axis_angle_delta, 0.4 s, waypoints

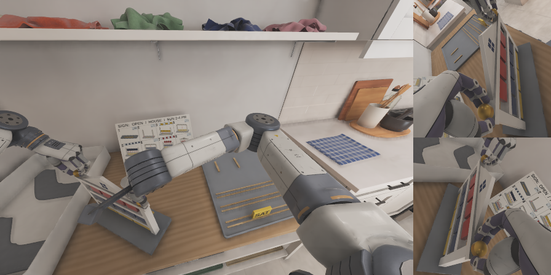R 422 69 242, 0 0 -100, 87 48 0, 24, tips 14 27 124, 24 65 125, 7 67 125, -10 42 56, -22 41 51. L 632 289 243, 0 -1 -100, 27 96 -1, 23, tips 16 -27 124, 24 -65 125, 6 -66 125, -10 -42 56, -22 -42 51. Base. Head -22 35. Camera 132 -32 643, 76 -30 -57, -37 -93 0

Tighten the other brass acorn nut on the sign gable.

right position: 0.0 0.0 -0.1; rotation: -0.03 0.01 1.00 23.1; gripper: 3.5; thumb: 0.1 -0.5 0.0; index: 0.0 0.7 0.0; middle: 0.0 0.5 0.0; ring: 0.0 -0.1 0.7; little: 0.1 -0.2 0.6
left position: 0.1 0.1 -0.1; rotation: 0.01 0.00 1.00 23.3; gripper: 3.4; thumb: -0.1 0.5 0.0; index: -0.1 -0.6 0.0; middle: 0.0 -0.5 0.0; ring: 0.0 0.2 0.9; little: 0.0 0.2 0.6
base: 0.0 0.0 0.0
